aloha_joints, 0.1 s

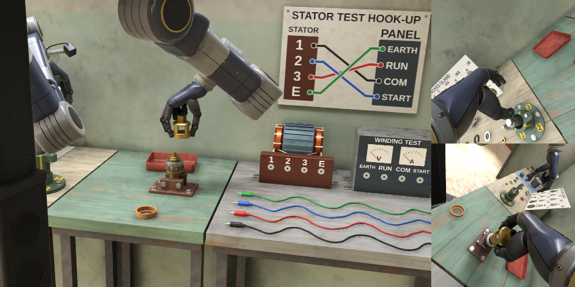R joints 21 58 -63 63 -94 91 98, 492 -49 173, 0 0 -100, -44 90 -1, 39, tips 15 19 124, 24 73 126, 6 74 125, -10 42 56, -22 42 51. L joints -57 30 87 129 -14 -94 -33, 397 283 220, 0 0 -100, -98 -22 0, 64, tips 15 -8 124, 24 -86 125, 6 -88 125, -10 -40 66, -21 -39 59. Torso joints 687. Base. Camera -718 -680 548, 88 39 -28, 41 -91 3
[-0.990, 0.526, 1.525, 2.247, -0.243, -1.636, -0.569, 0.67, 0.015, -0.008, 0.124, 0.024, -0.086, 0.125, 0.006, -0.088, 0.125, -0.010, -0.040, 0.066, -0.021, -0.039, 0.059, 0.359, 1.011, -1.100, 1.093, -1.645, 1.581, 1.716, 0.41, 0.015, 0.019, 0.124, 0.024, 0.073, 0.126, 0.006, 0.074, 0.125, -0.010, 0.042, 0.056, -0.022, 0.042, 0.051, 0.687, 0.000, 0.000, 0.000]

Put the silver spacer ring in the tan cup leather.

[-1.013, 0.526, 1.523, 2.243, -0.248, -1.631, -0.562, 0.70, 0.015, -0.006, 0.124, 0.024, -0.088, 0.125, 0.006, -0.087, 0.125, -0.011, -0.040, 0.066, -0.021, -0.039, 0.059, 0.602, 0.910, -1.109, 1.351, -1.739, 1.527, 1.983, 0.26, 0.018, 0.052, 0.114, 0.022, 0.055, 0.121, 0.006, 0.056, 0.119, -0.011, 0.042, 0.056, -0.022, 0.042, 0.051, 0.687, 0.000, 0.000, 0.000]
